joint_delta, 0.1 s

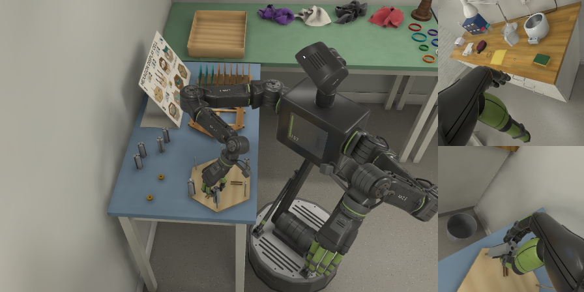R joints 96 40 -93 125 61 -98 100, 439 -144 977, -5 -3 -100, 95 -32 -4, 20, tips 15 26 124, 24 61 125, 6 62 126, -10 43 56, -22 42 51. L joints 125 49 -80 72 86 -98 22, 523 341 1286, -1 0 -100, -100 0 1, 96, tips 15 12 123, 21 -106 124, 4 -106 125, -13 -107 122, -28 -104 102. Torso joints 400. Base. Camera 1022 507 2207, -46 -49 -75, -71 71 -3

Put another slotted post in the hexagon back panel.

R481500469502465522517485t500511497i499495498m500495498r500500500l500500500 B500500500
